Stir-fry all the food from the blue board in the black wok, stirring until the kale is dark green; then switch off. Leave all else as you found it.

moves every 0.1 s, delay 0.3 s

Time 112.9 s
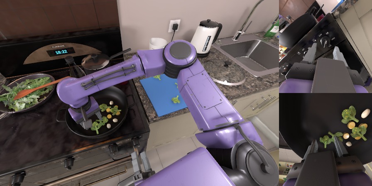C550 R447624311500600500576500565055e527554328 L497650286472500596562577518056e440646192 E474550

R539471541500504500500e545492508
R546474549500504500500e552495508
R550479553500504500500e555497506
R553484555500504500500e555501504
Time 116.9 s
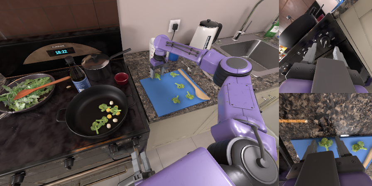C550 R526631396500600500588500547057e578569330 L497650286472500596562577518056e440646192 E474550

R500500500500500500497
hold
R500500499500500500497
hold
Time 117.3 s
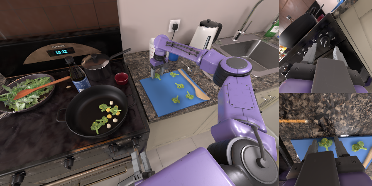C550 R526631396500600500588500547051e578569330 L497650286472500596562577518056e440646192 E474550

R500500500500500500497
R500500500
R500500500500500500497
hold
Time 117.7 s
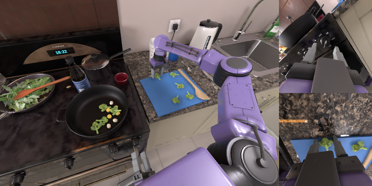C550 R526631396500600500588500547046e578569330 L497650286472500596562577518056e440646192 E474550

hold
hold
hold
R496491497
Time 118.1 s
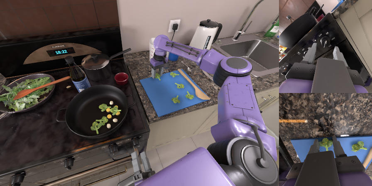C550 R526631396500600500588500547044e578569330 L497650286472500596562577518056e440646192 E474550

R491480493
R483467485500499500500
R475459478500498500500
R466457469500497500500
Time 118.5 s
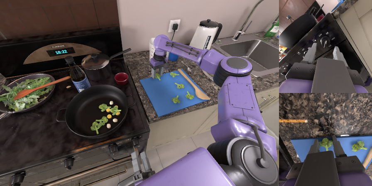C550 R526630395500600500588501547044e578568330 L497650286472500596562577518056e440646191 E474550

R459458463500497499500e494482499
R453463457500497499500
R448469454500497500500
R446476452500497500500
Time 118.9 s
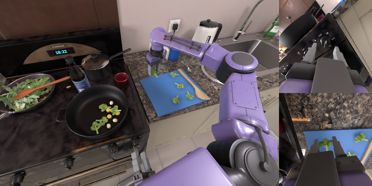C550 R517617388500600500587500549044e578562329 L497650286472500596562577518056e440646192 E474550

R444482450e478484503
R444488449499497500500e474486504
R443493449e471488504
R443497449499497500500e467489504
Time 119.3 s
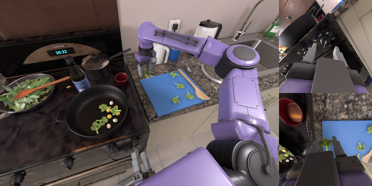C550 R501609374500600501586500552044e573557330 L497650286472500596562577518056e440646192 E474550

R443501449500497500500e464491504
R443504448500497500500
R443508449500497500500
R444511449499497500500e454496501
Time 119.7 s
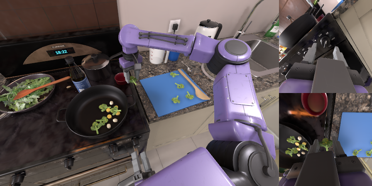C550 R485608359500600500584499554044e564553331 L497650286472500596562577518056e440646192 E474550

R444515450499497501500e453500500
R445519450499497501500e451502498
R446523452e450505496
R451527456500497500500e452508495
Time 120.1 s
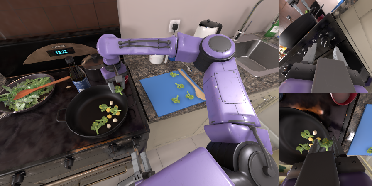C550 R468610344501600500583499556044e550551331 L497650286472500596562577518056e440646192 E474550

R457530461e456513495
R467529470500498501500
R477527479500498501511
R487519488
